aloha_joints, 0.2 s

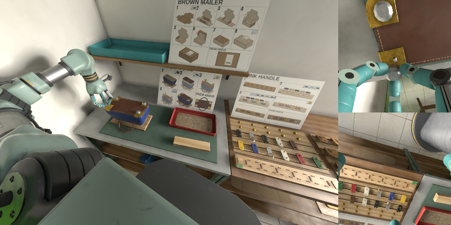R joints 111 72 -80 126 -121 141 94, 330 -349 1117, 0 0 -100, 0 100 0, 142, tips 0 -82 147, 71 41 146, -71 41 146. L joints 126 95 -119 97 128 -120 165, 326 602 978, 0 0 -100, 53 -85 0, 19, tips 0 17 146, 16 -10 146, -15 -8 147. Torso joints 372. Base. Camera 93 42 1407, 60 35 -72, 50 -86 0
[2.197, 1.653, -2.074, 1.686, 2.242, -2.088, 2.885, 0.13, 0.000, 0.017, 0.146, 0.016, -0.010, 0.146, -0.015, -0.008, 0.147, 1.937, 1.265, -1.402, 2.203, -2.109, 2.454, 1.641, 1.00, 0.000, -0.082, 0.147, 0.071, 0.041, 0.146, -0.071, 0.041, 0.146, 0.372, 0.000, 0.000, 0.000]

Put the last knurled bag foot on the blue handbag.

[2.152, 1.653, -2.042, 1.687, 2.232, -2.067, 2.873, 0.03, 0.000, 0.007, 0.142, 0.003, -0.002, 0.139, -0.002, 0.000, 0.140, 1.927, 1.268, -1.401, 2.208, -2.108, 2.444, 1.648, 1.00, 0.000, -0.082, 0.147, 0.071, 0.041, 0.146, -0.071, 0.041, 0.146, 0.375, 0.000, 0.000, 0.000]
